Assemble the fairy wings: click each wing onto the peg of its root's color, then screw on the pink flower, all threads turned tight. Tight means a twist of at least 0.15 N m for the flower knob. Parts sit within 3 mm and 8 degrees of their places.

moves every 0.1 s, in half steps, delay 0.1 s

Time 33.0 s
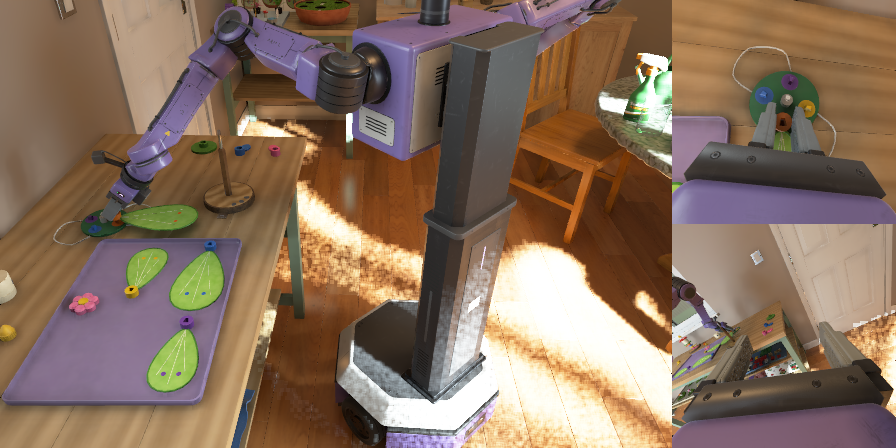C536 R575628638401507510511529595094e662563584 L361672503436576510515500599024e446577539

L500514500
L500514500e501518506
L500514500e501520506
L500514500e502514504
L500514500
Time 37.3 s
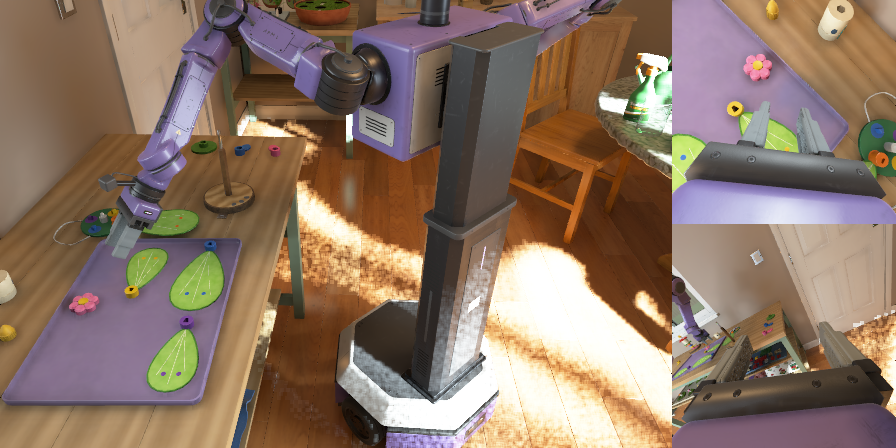C536 R575628638401507510511529595094e662564584 L384665454451577460438501578039e443566530

L542512422500460498500
L530514445500472498500
L517512470
L510510485500492500500
hold
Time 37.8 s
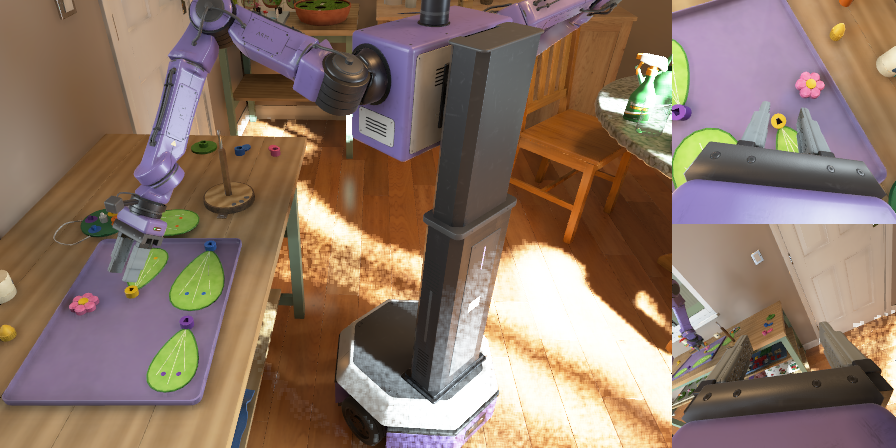C536 R575628638401507510511529595094e662564584 L392667438464578449419501559039e439565519

hold
hold
L500518500
L498534498500500502500
L498546498
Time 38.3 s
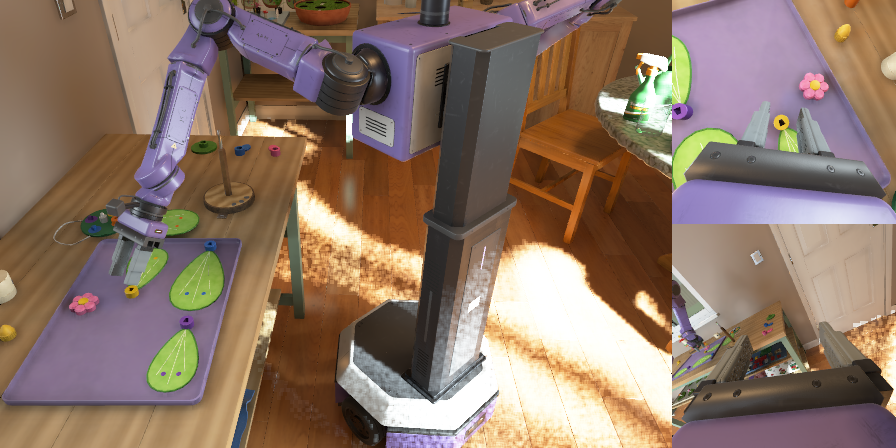C536 R575628638401507510511529595094e662564584 L393668437465578448418501557039e438566519

L498546498
L500536500
L500526500
L502514500
hold
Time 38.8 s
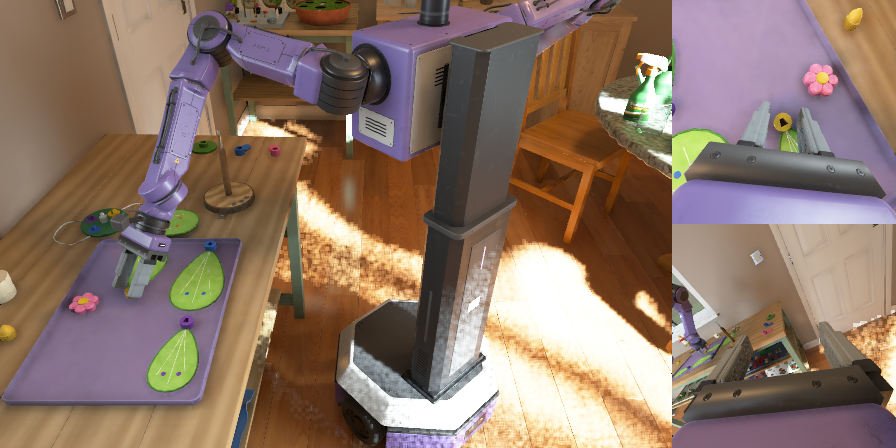C536 R575628638401507510511529595094e662564584 L393676437464577448418500557039e436575521

hold
L500500502500500500461
hold
L500500500
hold
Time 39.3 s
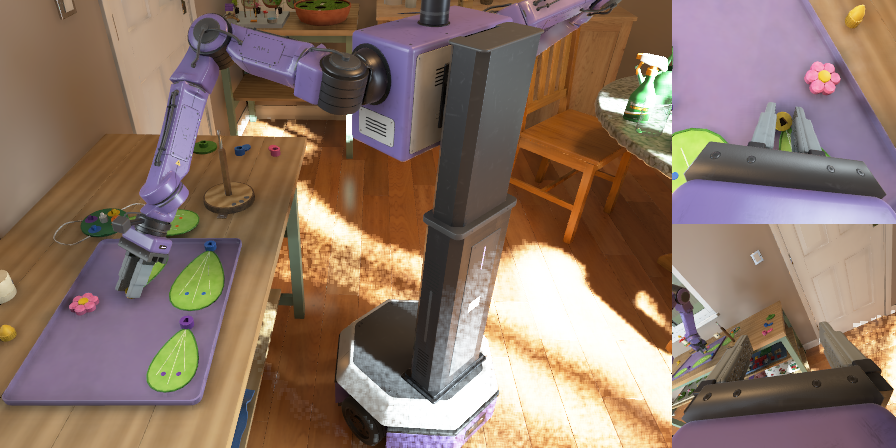C536 R575628638401507510511529595094e662564584 L393677437464577448418500557024e436576521

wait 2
L500478500
L498458502
L492444515500502500500
L483444534500504500500
L463454573500508500500
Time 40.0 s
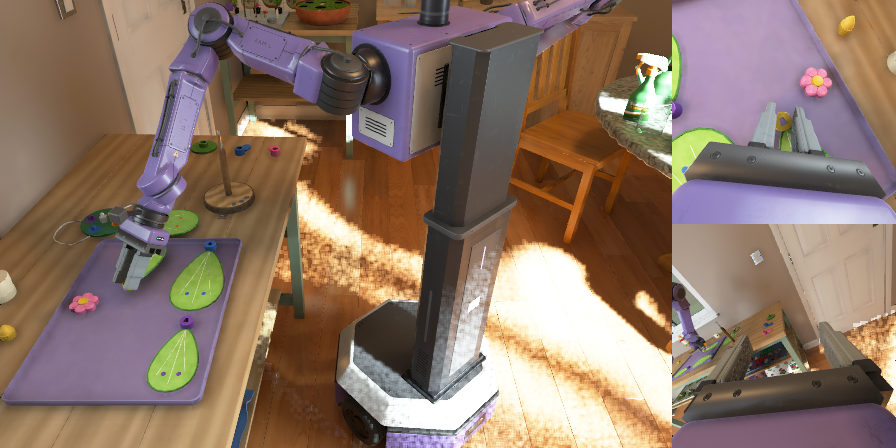C536 R575628638401507510511529595094e662564584 L392672438464577448418500558024e437571521

L445464609500512500500
L431478634500514500500
L425488645500516500500
L425496647500516500500
L425500647500516500500
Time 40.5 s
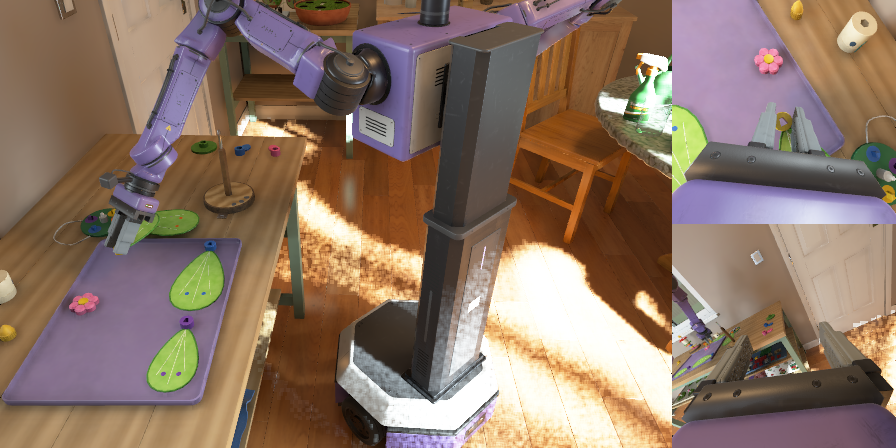C536 R575628638401507510511529595094e662564584 L381665461459577451424501564024e443560525

L427500648500516500500
L427502650502516500500
L427504650502516500500
L427508646502516500500
L433516632500514500500
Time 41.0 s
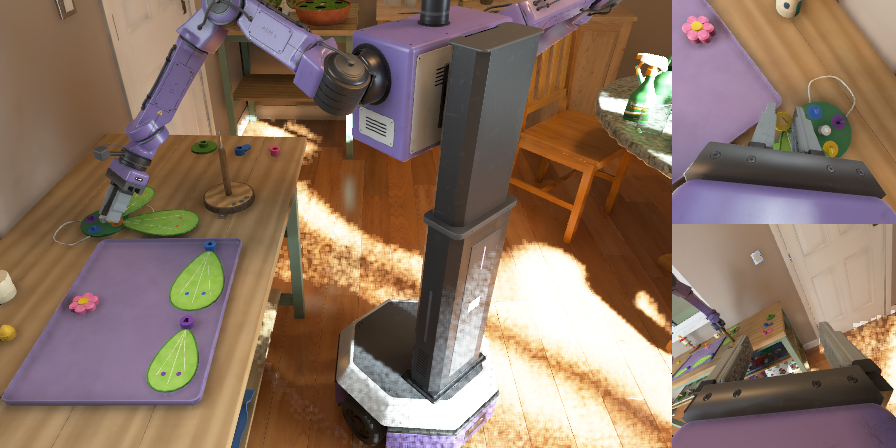C536 R575628638401507510511529595094e662564584 L366666491455577456431501572024e445559528

L442522615500512500500
L457526586500510500500
L472526560
L485522533502504502500
L492516515
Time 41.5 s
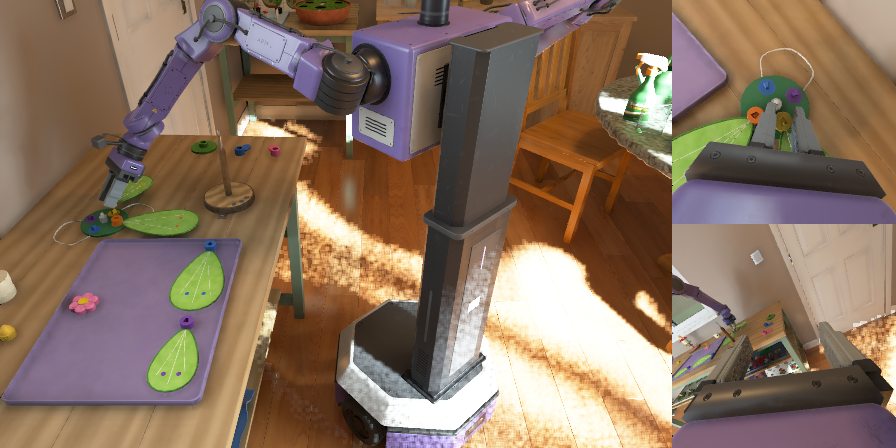C536 R575628638401507510511529595094e662564584 L356670511452577459436501577024e442567529

L498510504
hold
hold
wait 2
L500502500
L500504500
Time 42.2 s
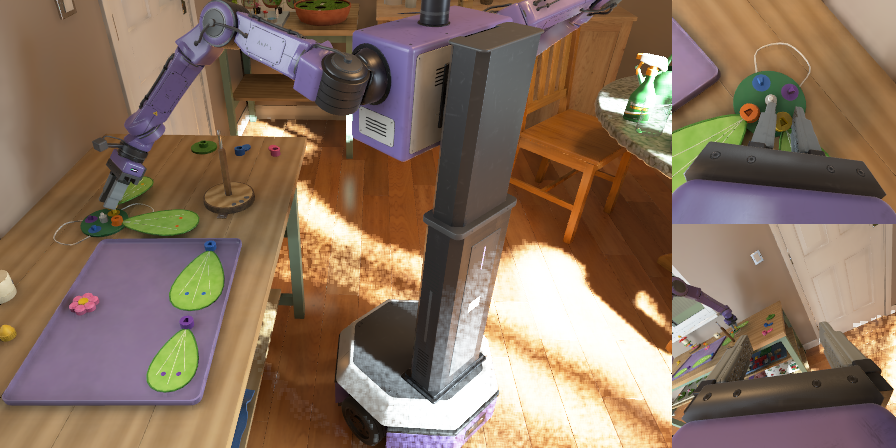C536 R575628638401507510511529595094e662564584 L356672512451577460437500578024e442570529

L500508500
L500512498
L500514500
L500514500e499516508
L500514500
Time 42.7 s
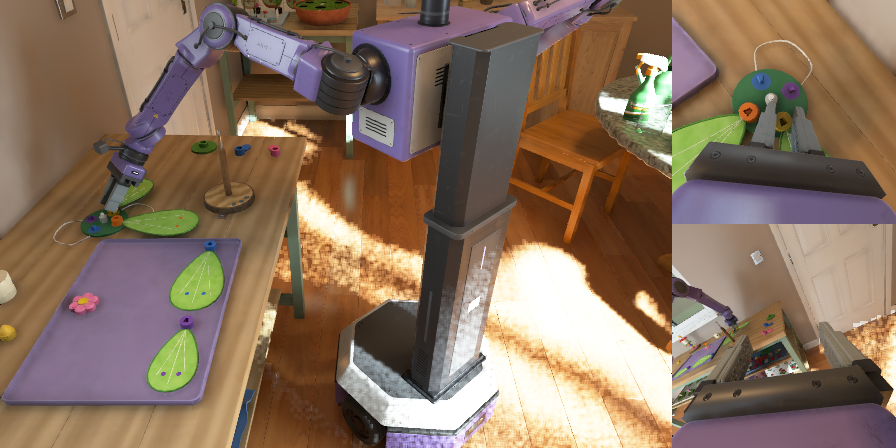C536 R575628638401507510511529595094e662564584 L356674512451577460437500578024e441571530

L500514500
L500514500
L500514500
L500516500
L500520500
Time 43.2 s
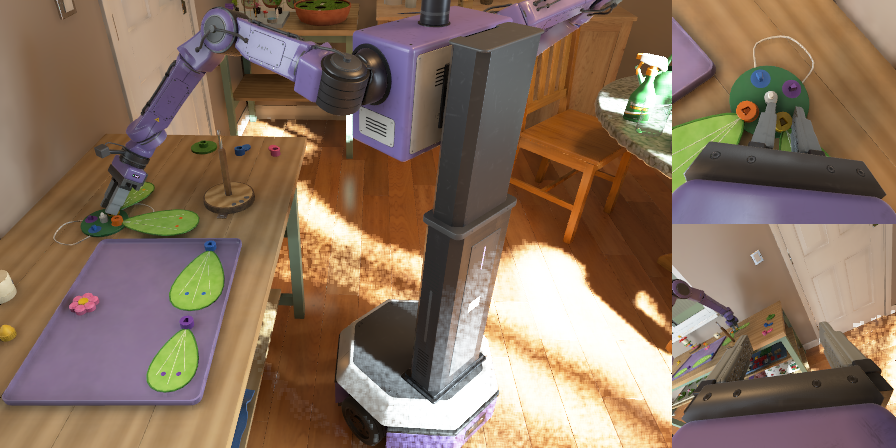C536 R576628638401507510511529595094e662564584 L356676512450577460437500578024e441574531

L500524500500500498500
L500530500
L500534498
L500536498
L496506500500500498500
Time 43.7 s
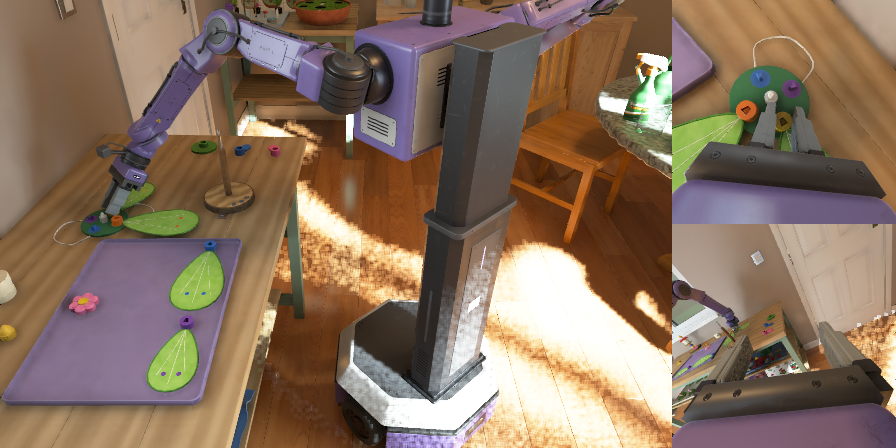C536 R576628638401507510511529595094e662564584 L356676512450576459437500578024e441575531

L498506500
hold
hold
hold
hold
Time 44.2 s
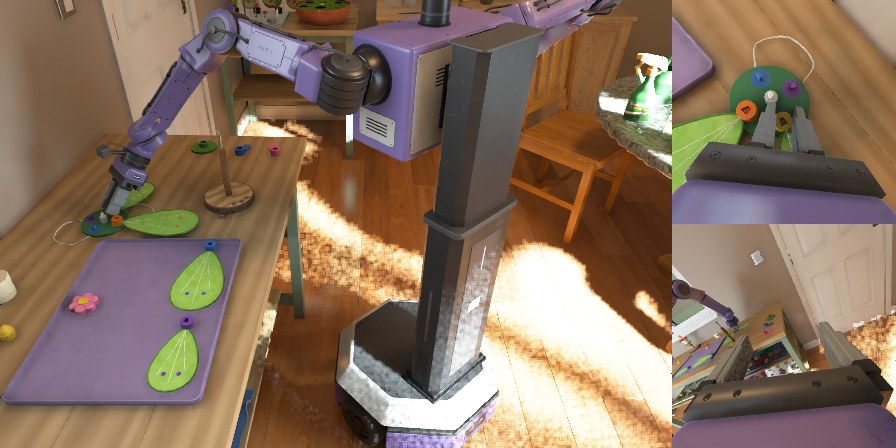C536 R576628638401507510511529595094e662564584 L356676512450576459437500577024e441574531

L500504500500500496500
L500502500500500496510
L500502500500500496508
L500496500
L500478500
L500460496
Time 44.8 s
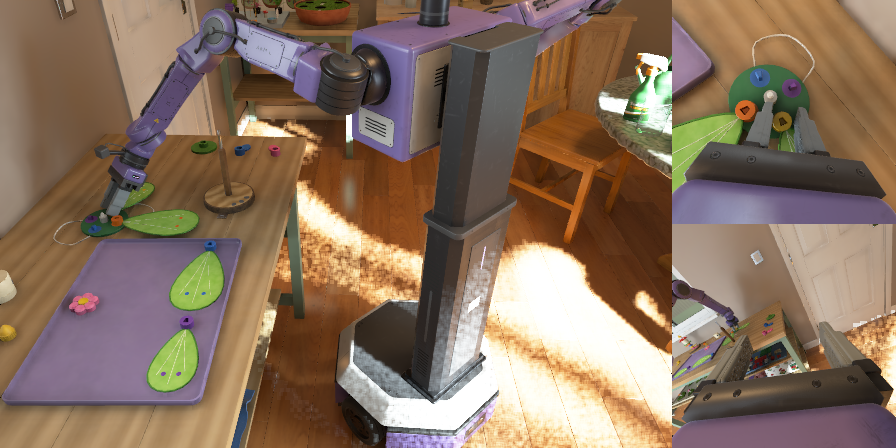C536 R575628638401507510511529595094e662564584 L355677512451577459437501577032e441574530

L502448480
L508448457500496500500
L516456417502490500500
L527466384502484500504
L537480365502482498500
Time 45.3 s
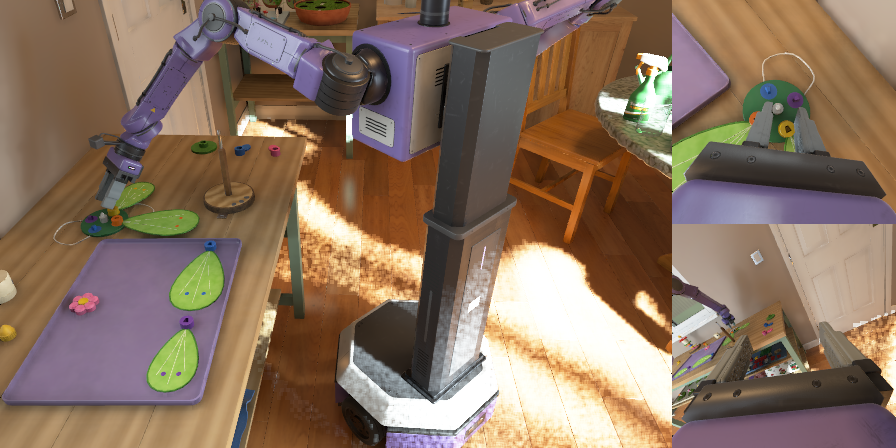C536 R575628638401507510511529595094e662564584 L356668506452577459435501576032e442566527

L547490366500480498500e499470470
L556498377500480498500e500478480
L563500390500480498500e503482488
L572500405500480498500
L578498417500480498503
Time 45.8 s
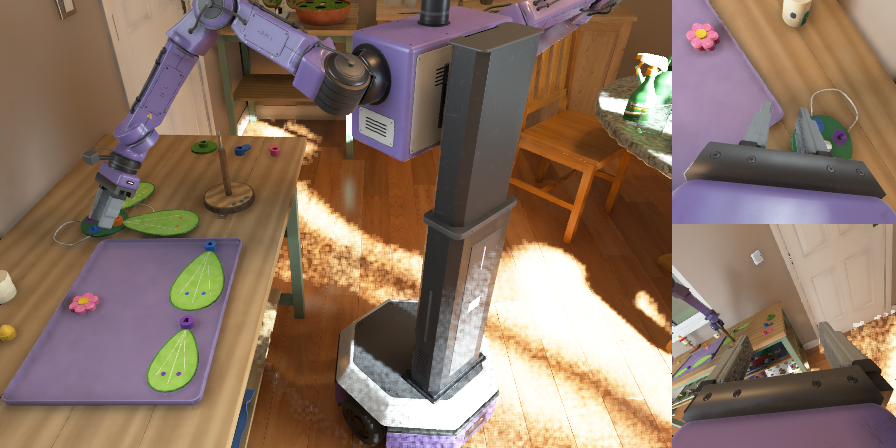C536 R575628638401507510511529595094e662564584 L364665483458578454427500568036e442559521

L587498432500480498500
L592498447500480498500
L600500462502480498500
L607498474502480498500
L616500489502480498500
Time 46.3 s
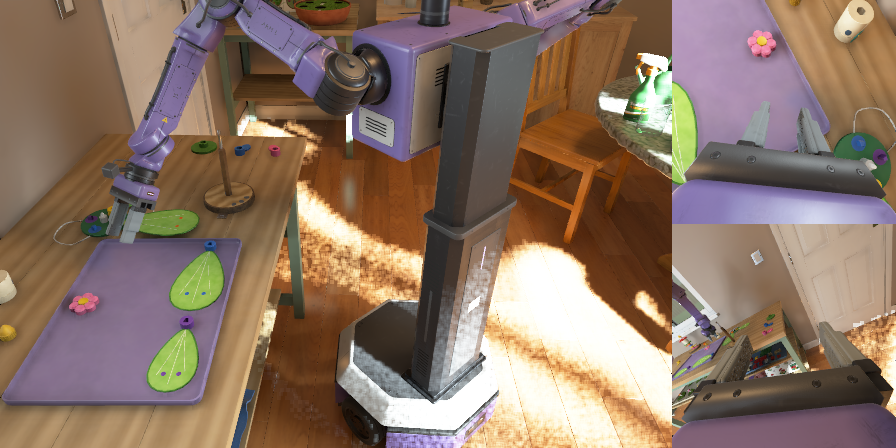C536 R575628638401507510511529595094e662564584 L383665467466579449418501557039e445556524

L622500502500478498500
L631502517500478498500
L636504529500480498500
L629506539500482498500
L617510540500484498500
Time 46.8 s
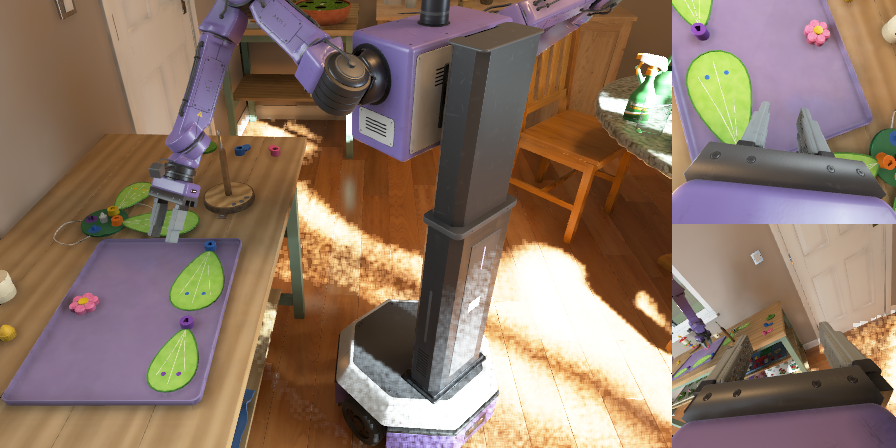C536 R575628638401507510511529595094e662564584 L408665468474580446410501544039e454554535

L591512535502488498500
L564514526502492498500
L534514517
L515512510
hold
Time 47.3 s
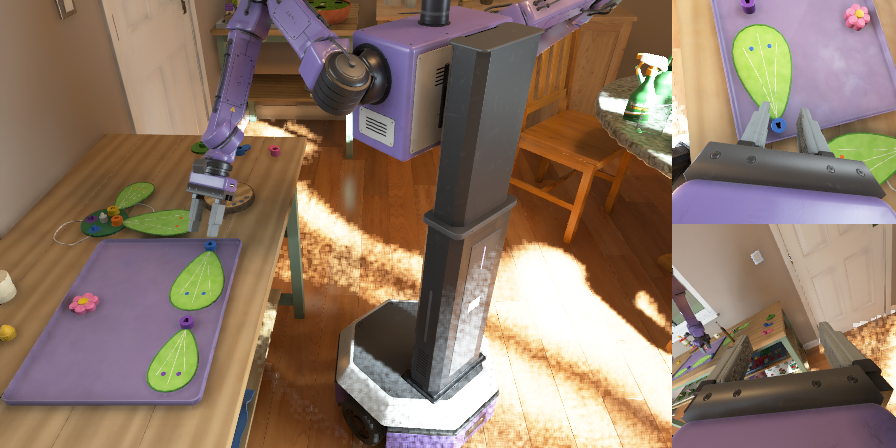C536 R575628638401507510511529595094e662564584 L425667474478580445407501537039e463554545

hold
hold
hold
L500516500498498502500
L500530502
L500542502
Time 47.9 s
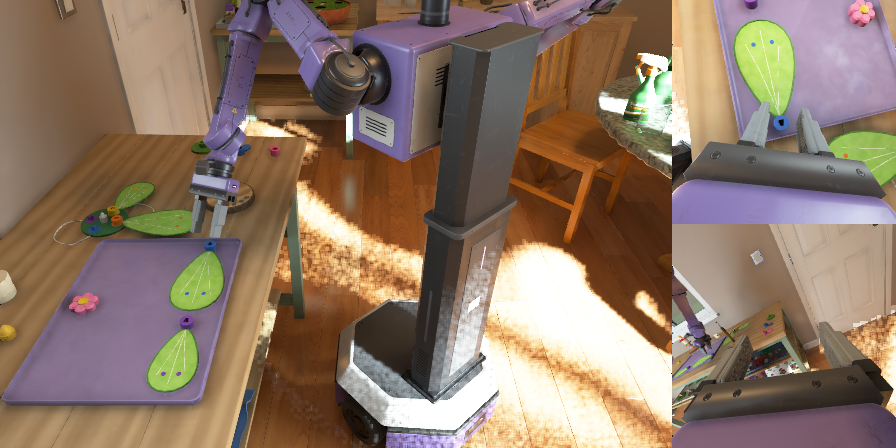C536 R575628638401507510511529595094e662564584 L426668474479580445407501537039e463555545

L500544502
L502538500
L500528500
hold
L500506500
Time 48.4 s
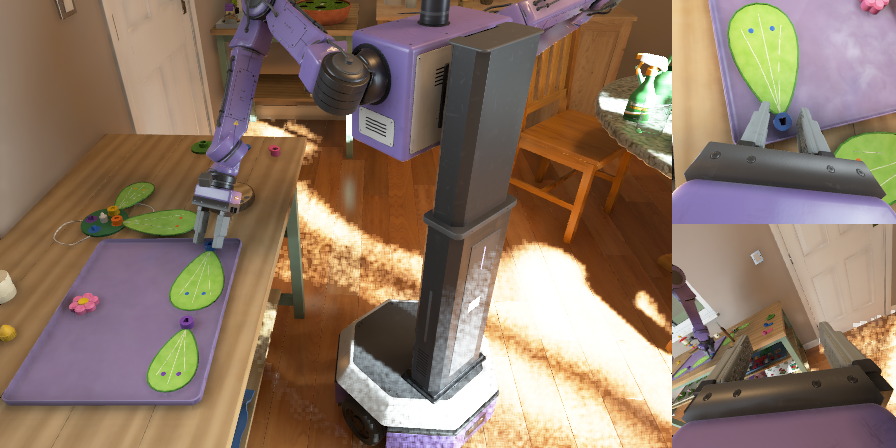C536 R575628638401507510511529595094e662564584 L426676475479580444407501536039e462565549

hold
L500500500500500502461
hold
hold
L500500500500500500500
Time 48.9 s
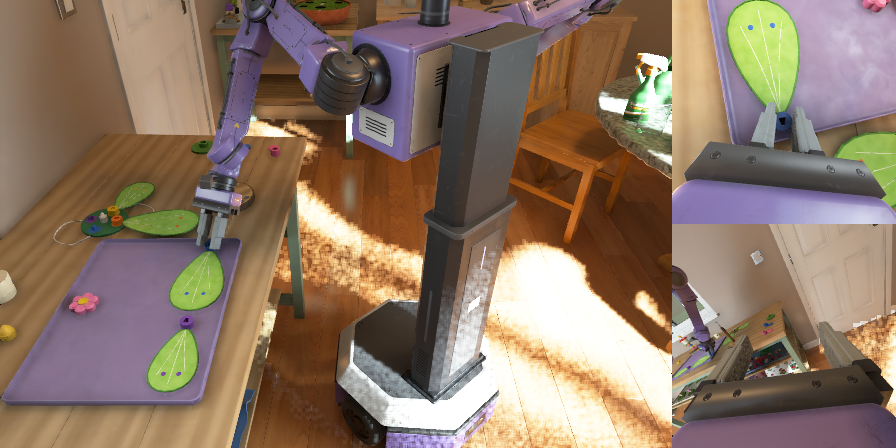C536 R575628638401507510511529595094e662564584 L426677475478580444407500536024e462566550

hold
hold
L500478500
L498458502
L485444505500502500500
L465446509500506500500
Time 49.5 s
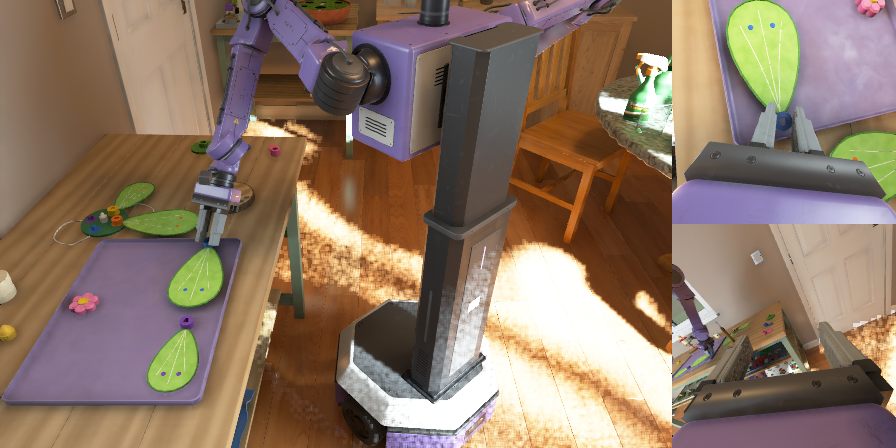C536 R575628638401507510511529595094e662564584 L426673475478580444407500536024e462563549

L426456517500512500500e487442450
L389466525500520500500e470454441
L362478533500524500500e456470437
L352488534500526500500e450490441
L348494535500526500500e447504445
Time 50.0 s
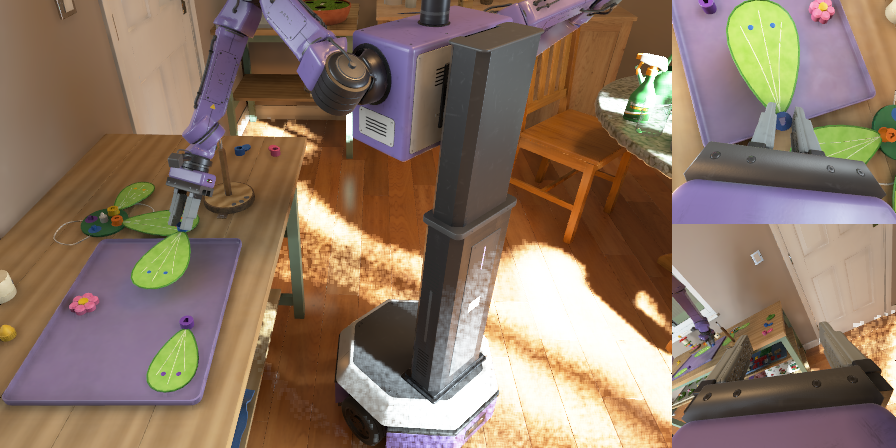C536 R575628638401507510511529595094e662564584 L411666479474580446410500544024e459552539

L350498537500528502500e445514444
L350498537500528502500e445520442
L350500537500528502500e444528440
L350504537500528502500e442538438
L352510538500526502500e442550440
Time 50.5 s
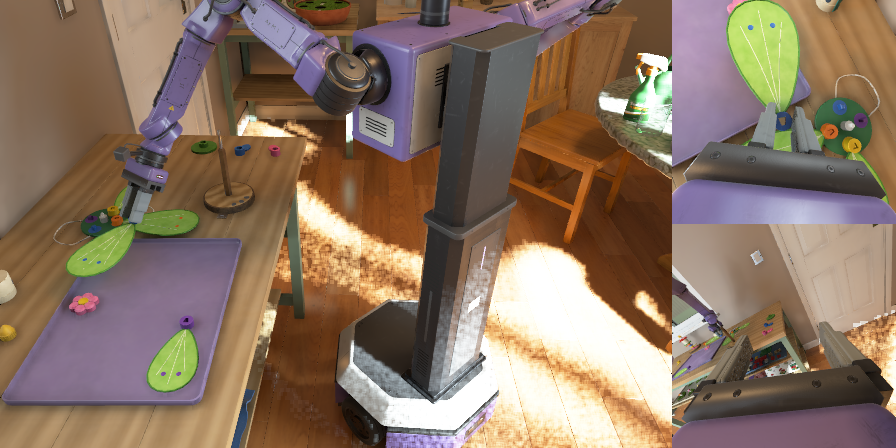C536 R575628638401507510511529595094e662564584 L378665487463580452421501562024e448554527

L364516535500524502500e445560446
L382522531502522500500e452566455
L411526521502516500500e465560468
L440526514502512500500e474550479
L467524509e485536490
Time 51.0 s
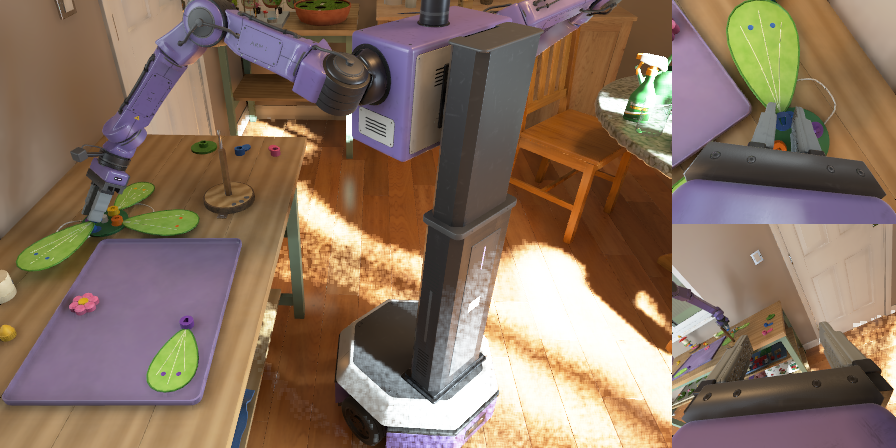C536 R575628638401507510511529595094e662564584 L353669493457580458431501572024e437565516

L487518507500504502500e492522499
L496512504e498512502
hold
hold
hold
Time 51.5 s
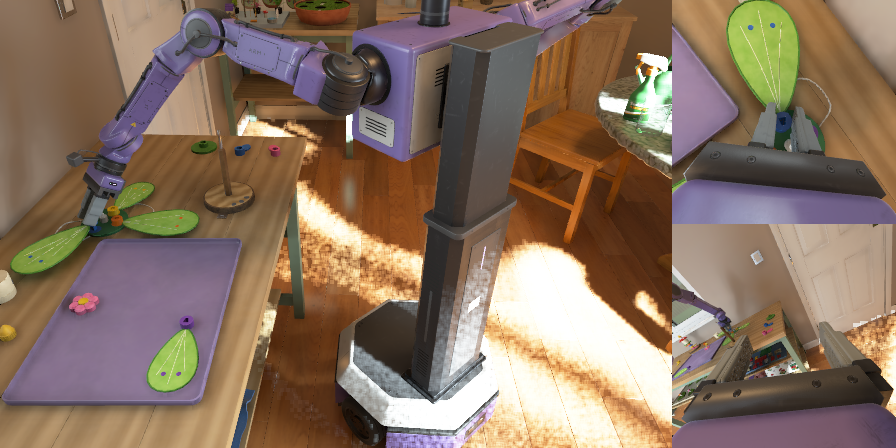C536 R575628638401507510511529595094e662564584 L350672494455580459433500574024e435570515

hold
L502502502
L502504502
L502508502
L502510502
L502512502
L500514500
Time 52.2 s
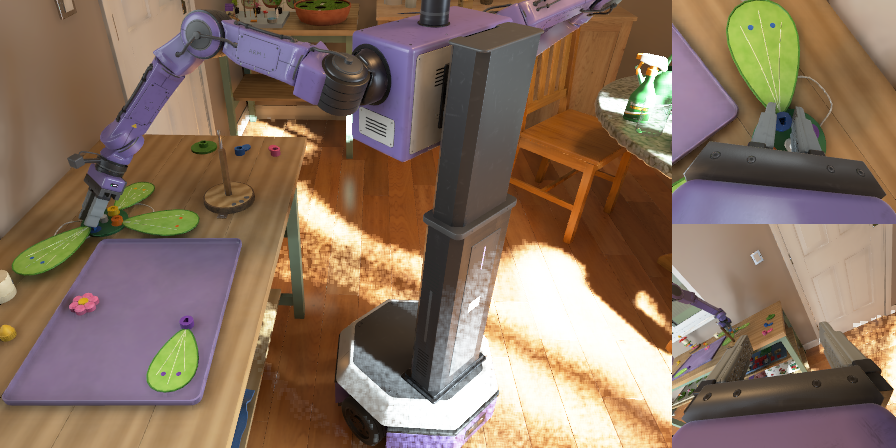C536 R575628638401507510511529595094e662564584 L350673494455580459433500574024e435570515

L500514500
L500514500
L500512500
L500514500
L500514500
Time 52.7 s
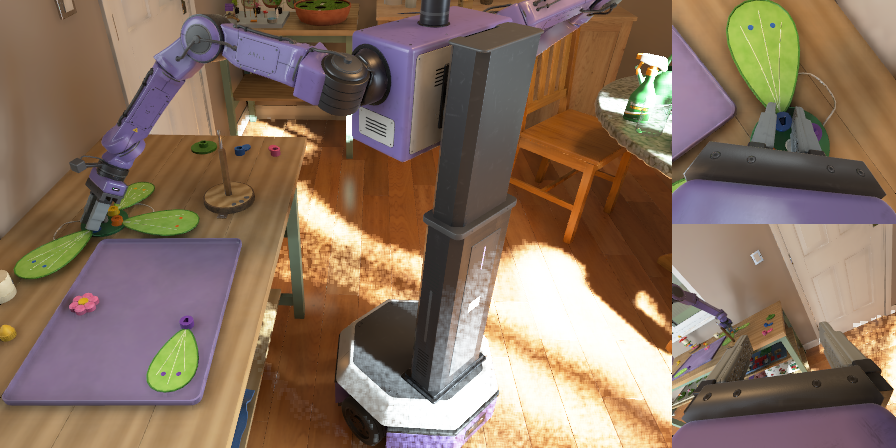C536 R575628638401507510511529595094e662564584 L351676494455580459433500574024e435572516

L500514500
L500518500
L500524500
L500528500
L500532498
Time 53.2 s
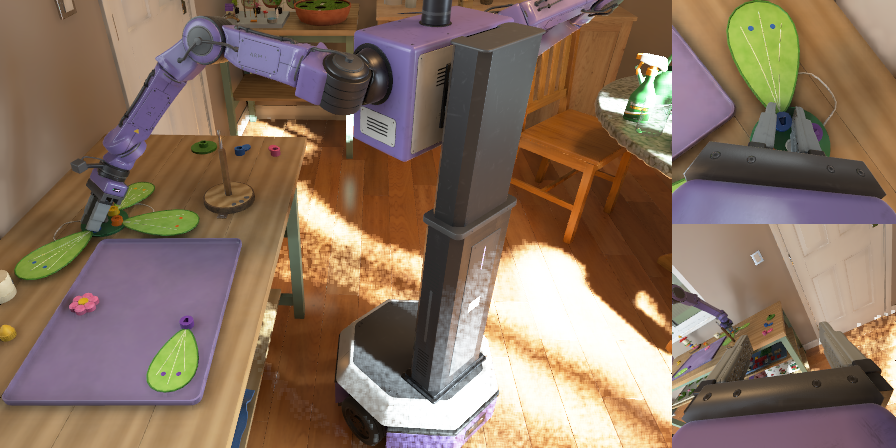C536 R576628638401507510511529595094e662564584 L351676494455579459433500574024e434574516

L500534500
L500538498
L496506500502500498500
hold
L496502500
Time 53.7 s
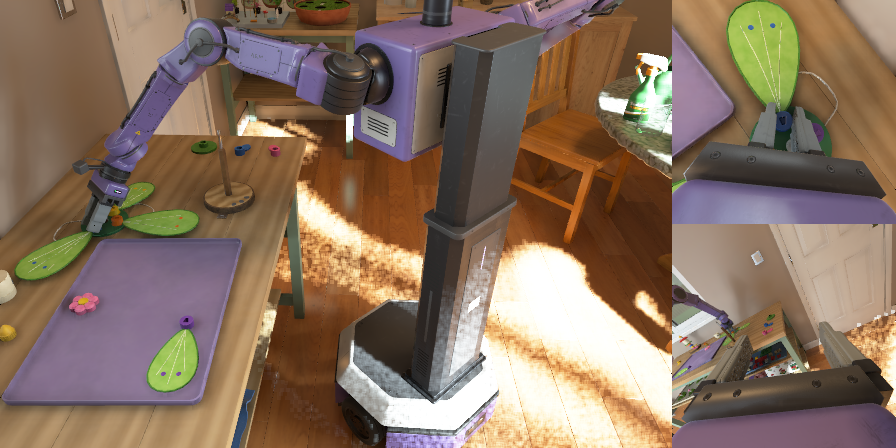C536 R576628638401507510511529595094e662564584 L351677494454578458433500574024e434575517

hold
hold
L500502500
L502502500502500498510
L502502500502500498508
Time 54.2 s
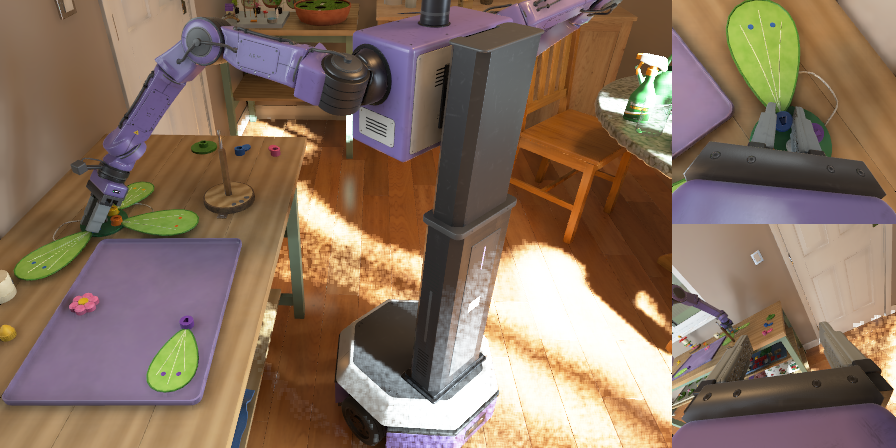C536 R576628638401507510511529595094e662564584 L350677494455579459433500574024e434574516

hold
L502502500
L502492500
L502472498
L505452492
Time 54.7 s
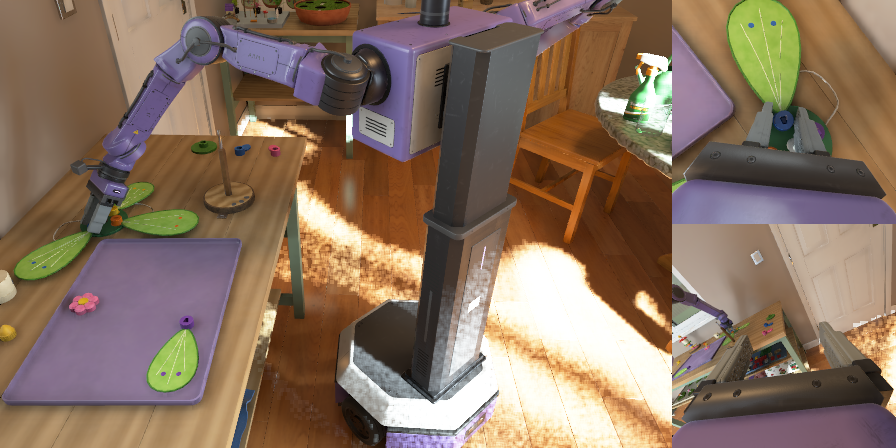C536 R575628638401507510511529595094e662564584 L351677494455580459433500574032e434574515

L516444481500498500500
L538446460498492500503
L567458428498486500500
L594470403498480500504e529438509
L610482386498476500500e531446515
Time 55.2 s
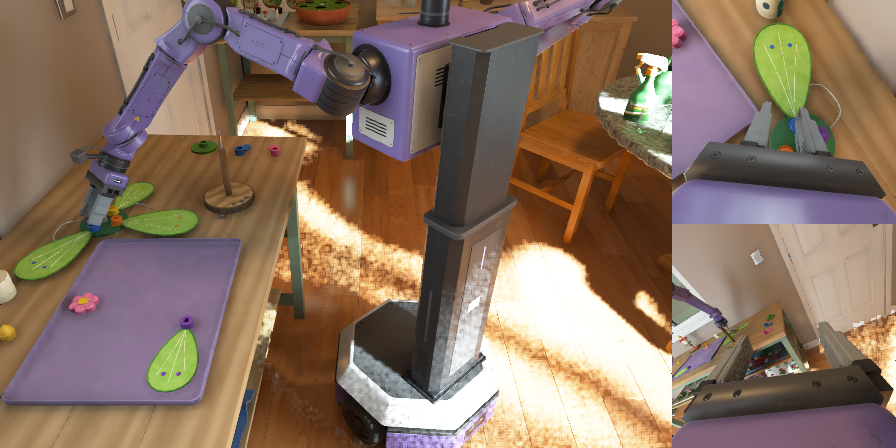C536 R575628638401507510511529595094e662564584 L357667487457579457430500571036e438563514

L616490383498476500500e526462521
L616494381498476500500e522476524
L616498381498476500500e516490526
L616498381500474500503e510500525
L616500381500474500500
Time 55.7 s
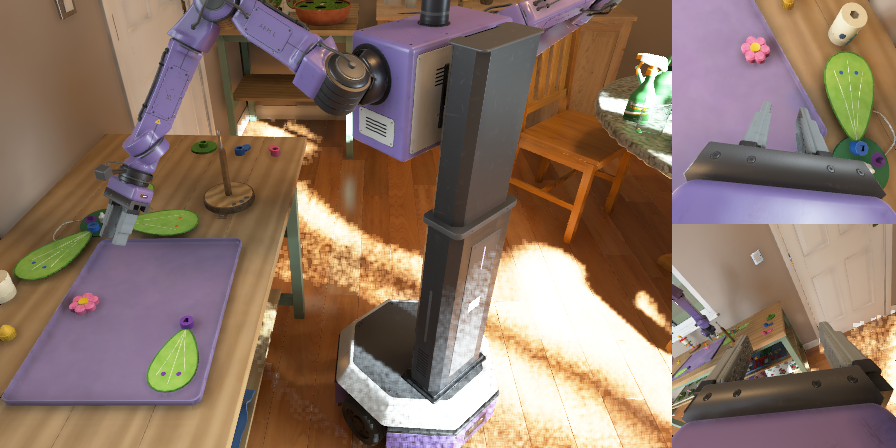C536 R575628638401507510511529595094e662564584 L380665463464579450419500559039e443555518

L616498381498474500500
L616498381498476500500
L618498381498476500500
L618500381498476500500
L618502381498476500500
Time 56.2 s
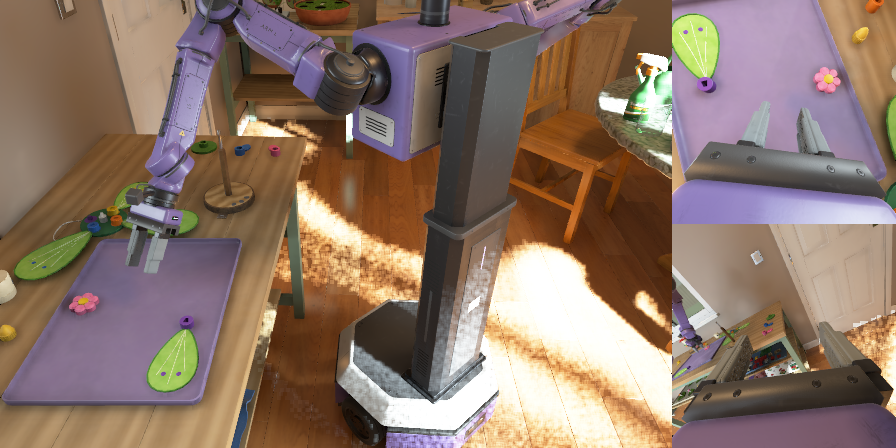C536 R575628638401507510511529595094e662564584 L404665439473579445410500544039e442559522

L612504386498476500500
L600506399498478500500
L582510418498482500500
L560512442
L538512462498492500500
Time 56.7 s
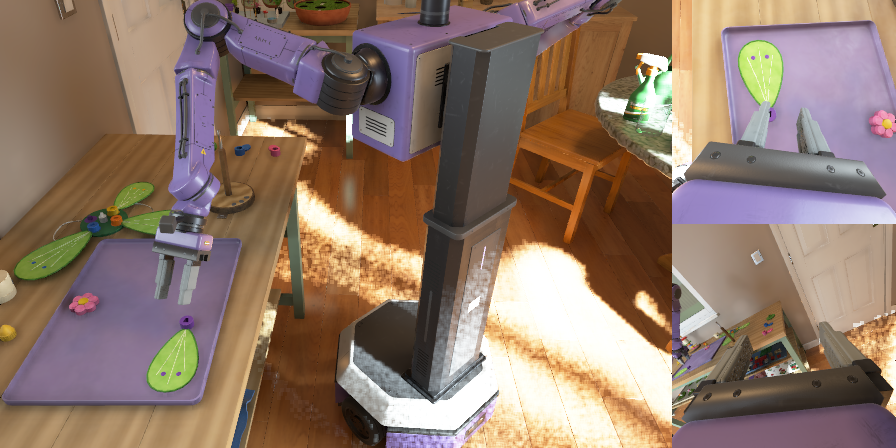C536 R575628638401507510511529595094e662564584 L424666418482578440405500530039e436568516

L518510482
L507508493
hold
hold
hold
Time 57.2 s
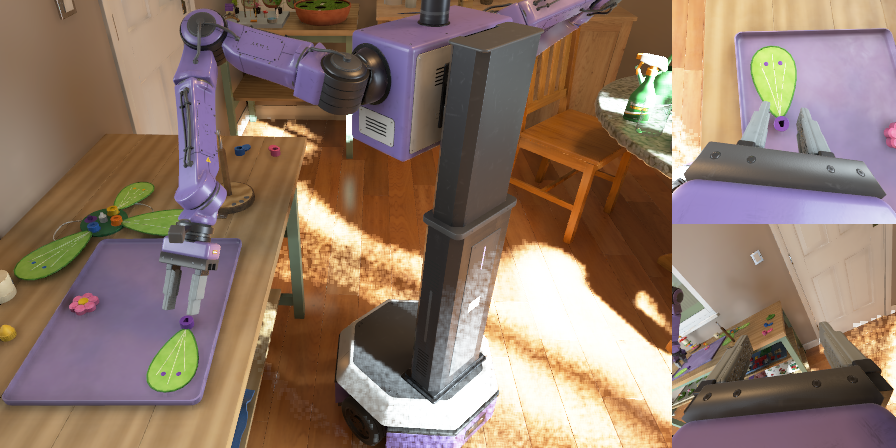C536 R575628638401507510511529595094e662564584 L427668415483578439404501528039e434572513

L500516502502502500500
L500530502
L500542502
L500544500
L500536500
L500526502
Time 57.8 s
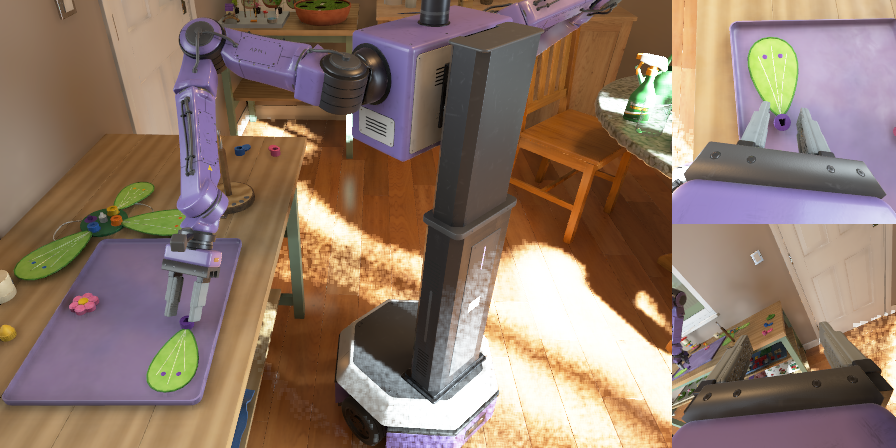C536 R575628638401507510511529595094e662564584 L427673415483578440404501528039e433577513

L500514502
hold
hold
L500500500500500502461
hold
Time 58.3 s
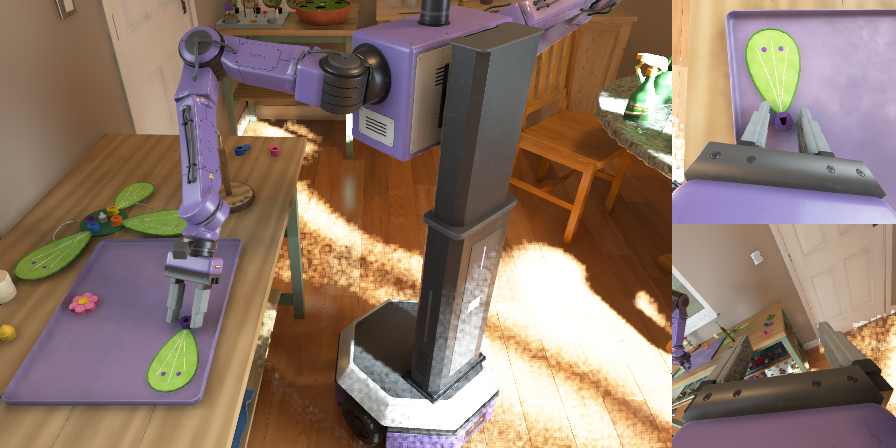C536 R575628638401507510511529595094e662564584 L427677415483578440404501528039e432580513

hold
L500500500
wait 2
L500480500
L498460502500502500500
L487444511500508500500
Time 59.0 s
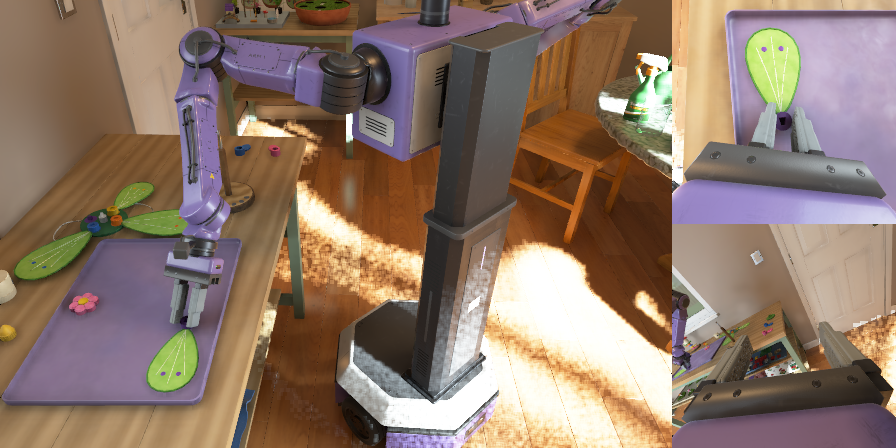C536 R575628638401507510511529595094e662564584 L427676415482578440404500528024e432580513

L471444527500516498500
L438454558500534500500e527468557
L409466588500550500500e533486576
L387480607500562500500
L380490617500568500500
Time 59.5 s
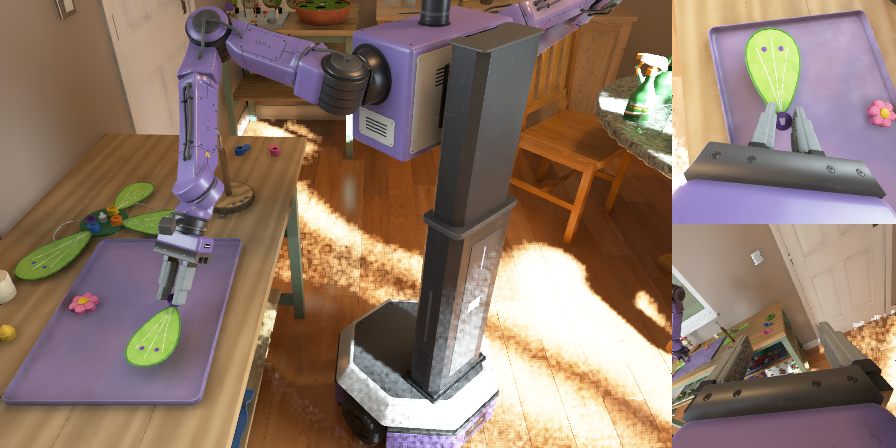C536 R575628638401507510511529595094e662564584 L419666423473578444410500543024e436572520

L380496621500568500500e532510565
L381500623500570500500e529514557
L381502623500570500500e524512545
L383502623500570500500e519510534
L385502625502568500500e512510521
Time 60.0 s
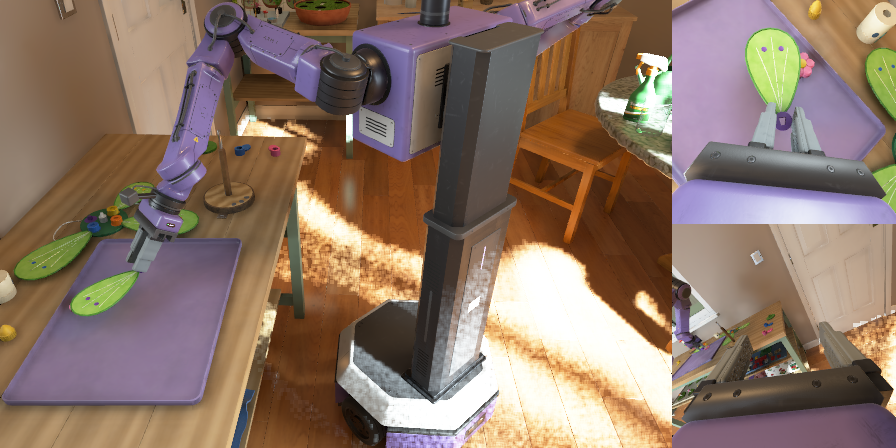C536 R575628638401507510511529595094e662564584 L395665447451578462439501579024e443573533

L387500626502568500500e509508515
L389500626502568500500e502506504
L391500626500570500500e496510498
L393500626500570502500e491512491
L395500626502570502500e485516485
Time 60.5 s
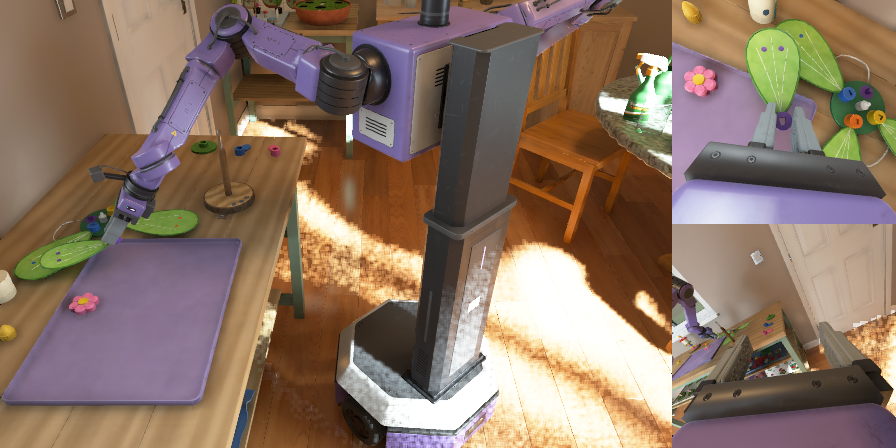C536 R575628638401507510511529595094e662564584 L372665472439579489483500599024e444575536

L397504627502568500500e480522478
L399508623502568500500e475534471
L411514612500562500500e475538469
L424520595500554502500e473542465
L445524571500540502500e479538470
